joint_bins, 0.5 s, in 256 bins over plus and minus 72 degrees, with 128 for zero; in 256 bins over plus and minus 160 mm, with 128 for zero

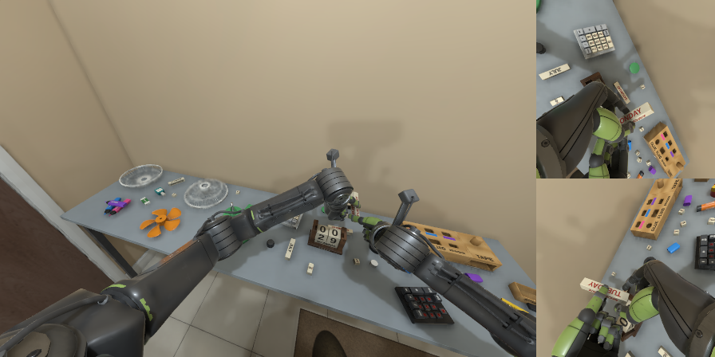R joints 51 40 -59 121 20 -88 162, 544 -111 177, 68 57 -47, 37 -81 -45, 17, tips 15 25 124, 16 68 126, 7 44 65, -10 41 58, -22 40 52. L joints 61 3 -55 87 34 -88 157, 575 -94 196, 42 -79 -44, -30 -58 76, 5, tips 15 -32 124, 16 -61 125, 7 -45 63, -10 -41 57, -21 -41 52. Torso joints 396. Base. Head 17 36. Camera 107 46 602, 77 23 -59, 30 -95 1

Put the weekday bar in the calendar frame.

119 143 142 145 133 127 111 51 128 128 128 128 128 128 127 127 131 128 127 131 128 129 132 135 133 120 123 135 130 98 0 128 128 128 128 128 128 128 128 128 128 128 128 128 128 128 128 128 128 128 128 128
